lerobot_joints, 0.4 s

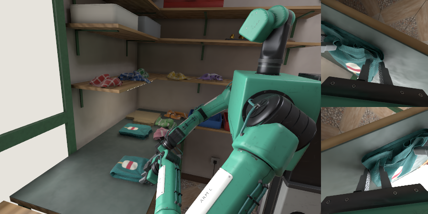R joints 40 42 -79 121 11 -63 90, 506 -92 822, 61 28 -74, -4 94 33, 24. L joints 34 33 -74 120 6 -72 91, 495 46 822, 62 -24 -74, -5 94 -34, 22. Torso joints 681. Base. Camera 245 720 1387, 25 -93 -28, -96 -28 5
{"right_j1.pos": 40.1, "right_j2.pos": 42.3, "right_j3.pos": -79.2, "right_j4.pos": 120.7, "right_j5.pos": 10.9, "right_j6.pos": -62.8, "right_j7.pos": 90.0, "right_grip.pos": 22, "left_j1.pos": 34.0, "left_j2.pos": 33.3, "left_j3.pos": -74.3, "left_j4.pos": 119.6, "left_j5.pos": 6.0, "left_j6.pos": -72.3, "left_j7.pos": 90.9, "left_grip.pos": 20, "t1.pos": 681.5, "forward.pos": 0.0, "left.pos": 0.0, "turn_left.pos": 0.0}

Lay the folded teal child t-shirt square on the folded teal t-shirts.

{"right_j1.pos": 40.0, "right_j2.pos": 41.4, "right_j3.pos": -79.3, "right_j4.pos": 120.2, "right_j5.pos": 10.7, "right_j6.pos": -63.2, "right_j7.pos": 90.1, "right_grip.pos": 13, "left_j1.pos": 33.9, "left_j2.pos": 32.6, "left_j3.pos": -74.3, "left_j4.pos": 119.0, "left_j5.pos": 5.8, "left_j6.pos": -72.5, "left_j7.pos": 90.9, "left_grip.pos": 12, "t1.pos": 681.4, "forward.pos": 0.1, "left.pos": 0.0, "turn_left.pos": 0.0}
